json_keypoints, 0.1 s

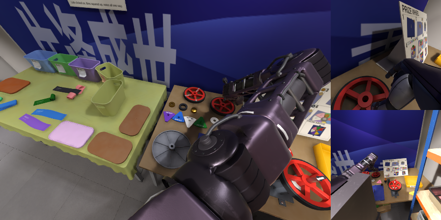R 157 -708 113, 31 -33 -89, -72 -69 0, 38, tips 12 5 104, 12 74 105, 6 36 62, -8 34 55, -18 33 50. Base. Head -48 50. Camera 101 -61 637, 43 -48 -77, -74 -67 0
{"arm": {"points": [119.7, -668.7, 220.5, 178.1, -687.8, 113.4, 136.3, -727.9, 113.4], "thumb": [12.4, 4.7, 104.2], "index": [12.1, 74.2, 105.4], "middle": [5.5, 36.4, 61.8], "ring": [-8.2, 34.0, 55.3], "little": [-17.8, 32.9, 50.4]}, "base": [0.0, 0.0, 0.000], "head": [-0.839, 0.871]}

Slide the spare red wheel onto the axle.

{"arm": {"points": [120.3, -669.5, 219.2, 178.7, -688.4, 112.0, 136.8, -728.7, 112.1], "thumb": [12.4, 4.6, 104.2], "index": [12.3, 74.7, 104.8], "middle": [5.5, 36.7, 61.6], "ring": [-8.3, 34.5, 54.6], "little": [-17.3, 32.9, 50.7]}}
